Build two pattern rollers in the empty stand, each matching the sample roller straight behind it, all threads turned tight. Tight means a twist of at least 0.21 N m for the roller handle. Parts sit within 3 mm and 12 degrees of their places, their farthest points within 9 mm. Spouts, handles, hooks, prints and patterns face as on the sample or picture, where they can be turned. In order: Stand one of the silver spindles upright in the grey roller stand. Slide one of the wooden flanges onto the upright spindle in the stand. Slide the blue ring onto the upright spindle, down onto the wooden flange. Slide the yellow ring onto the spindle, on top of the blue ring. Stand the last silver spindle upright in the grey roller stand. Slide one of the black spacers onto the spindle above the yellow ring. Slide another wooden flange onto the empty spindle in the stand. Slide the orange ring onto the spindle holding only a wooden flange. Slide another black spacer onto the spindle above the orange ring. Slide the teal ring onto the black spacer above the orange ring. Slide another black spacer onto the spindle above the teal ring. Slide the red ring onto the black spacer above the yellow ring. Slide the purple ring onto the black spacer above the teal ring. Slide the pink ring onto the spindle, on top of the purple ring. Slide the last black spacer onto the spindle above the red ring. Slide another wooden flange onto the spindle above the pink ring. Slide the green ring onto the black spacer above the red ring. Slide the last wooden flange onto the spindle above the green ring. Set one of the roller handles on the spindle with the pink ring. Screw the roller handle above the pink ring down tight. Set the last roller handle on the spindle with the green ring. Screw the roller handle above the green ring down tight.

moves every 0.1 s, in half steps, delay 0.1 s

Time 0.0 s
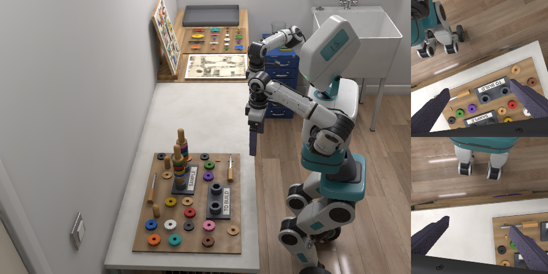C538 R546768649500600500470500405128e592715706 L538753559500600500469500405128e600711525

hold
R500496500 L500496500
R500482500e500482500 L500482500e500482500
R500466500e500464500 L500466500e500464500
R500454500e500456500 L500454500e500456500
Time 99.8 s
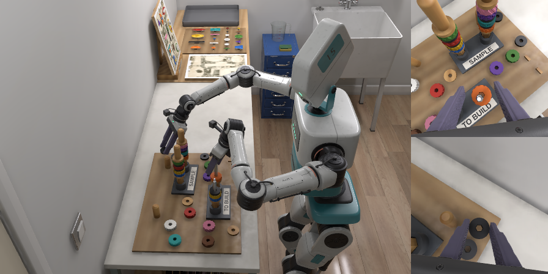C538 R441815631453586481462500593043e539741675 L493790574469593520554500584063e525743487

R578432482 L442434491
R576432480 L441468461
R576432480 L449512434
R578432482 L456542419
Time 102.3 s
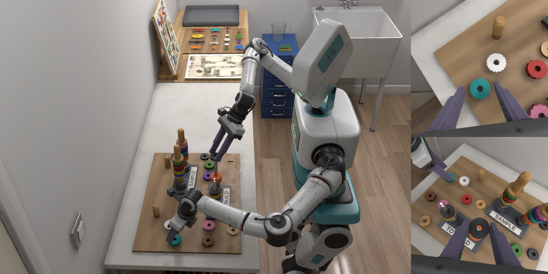C538 R497777570454587480461500592043e545704655 L456820507469593520554500584063e544757459

R500514500 L499514502
R500524500 L499524502
R500530500 L500532500
R500534500 L500532500
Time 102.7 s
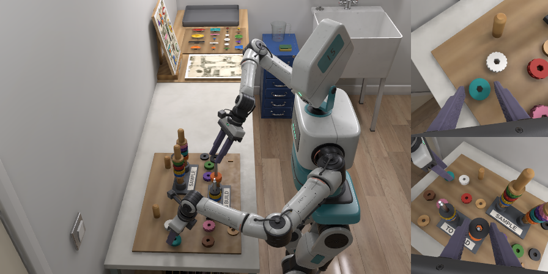C538 R497782570454587480461500592043e543706654 L456825507469593520554500584063e544759459

R500536500 L500528500
R500542500 L500518500500500500460
R500556500 L500508500500500500460
R500562500 L500504500500500500460
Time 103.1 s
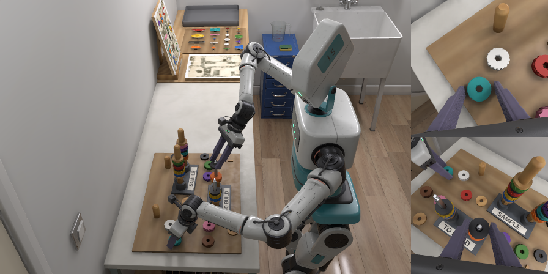C538 R497790570454587481461500592043e541708654 L456829507469593520554500584063e544760459

R500558500e485520490 L500502500500500500460
R502544501e490514494 L500502500500500500490
R500528500e493510496 L500502500500500500490
R500516500e495506496 L500502500500500500490
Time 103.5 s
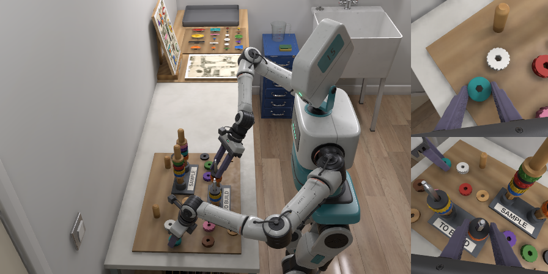C538 R497802570454587480461500592043e538713651 L456829507469593520554500584049e544760459

hold
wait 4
R499500502500500500515
hold
hold
